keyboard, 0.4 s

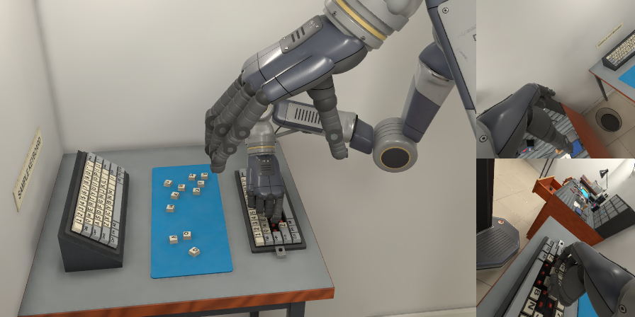R 71 728 952, 0 100 1, 12 1 -99, 5, tips 18 33 107, 18 60 108, 6 45 62, -10 42 56, -22 42 51. L 40 275 469, 0 100 0, 100 0 1, 96, tips 15 12 123, 21 -106 124, 4 -106 125, -12 -107 122, -28 -104 102. Base. Camera 750, 0 52 85, 100 0 0

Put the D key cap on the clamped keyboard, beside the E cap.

R> d1 f4 w1 e2 x5
